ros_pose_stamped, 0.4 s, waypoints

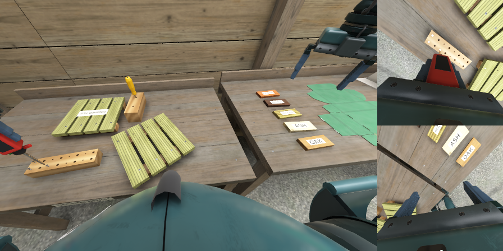R 421 -443 317, 1 1 -100, -64 -77 -1, 110. L 388 499 205, 1 1 -100, 47 -88 -1, 42. Base. Camera 108 -10 503, 67 -8 -73, -12 -99 0
right_pose: {position: {x: 0.4212, y: -0.4433, z: 0.3167}, orientation: {x: -0.941, y: 0.338, z: -0.002, w: 0.005}}
right_gripper: {position: 0.1100}
left_pose: {position: {x: 0.3878, y: 0.4995, z: 0.2048}, orientation: {x: -0.970, y: -0.243, z: -0.005, w: 0.005}}
left_gripper: {position: 0.0418}
base: {forward: 0.0000, left: 0.0000, turn_left: 0.000}

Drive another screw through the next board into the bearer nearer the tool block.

right_pose: {position: {x: 0.4209, y: -0.4434, z: 0.3165}, orientation: {x: -0.941, y: 0.338, z: -0.002, w: 0.005}}
left_pose: {position: {x: 0.3863, y: 0.4987, z: 0.1932}, orientation: {x: -0.970, y: -0.243, z: -0.013, w: 0.004}}
left_gripper: {position: 0.0318}
base: {forward: -0.0001, left: -0.0002, turn_left: 0.000}
